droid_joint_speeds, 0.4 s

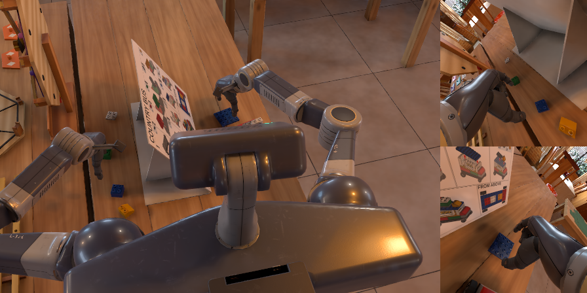R joints 20 81 -89 44 80 -47 5, 718 -138 60, 0 0 -100, 94 35 0, 48, tips 15 3 124, 15 90 126, 6 44 74, -10 40 66, -22 39 59. L joints 66 90 -95 103 68 -53 35, 523 258 112, 0 0 -100, -98 18 0, 48, tips 15 -3 124, 15 -90 125, 6 -43 74, -10 -40 66, -21 -39 59. Torso joints 486. Base. Camera -319 101 1129, 63 -13 -77, -21 -98 0

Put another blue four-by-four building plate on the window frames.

[-0.04, -0.09, -0.14, -0.05, -0.11, 0.17, 0.26, 0.50, 0.000, 0.000, 0.000, 0.000, 0.000, 0.000, 0.000, 0.000, 0.000, 0.000, 0.000, 0.000, 0.000, 0.000, 0.000, 0.00, 0.00, 0.00, 0.00, 0.00, 0.00, 0.00, 0.49, 0.000, 0.000, 0.000, 0.000, 0.000, 0.000, 0.000, 0.000, 0.000, 0.000, 0.000, 0.000, 0.000, 0.000, 0.000, -0.001, 0.000, 0.000, 0.000]
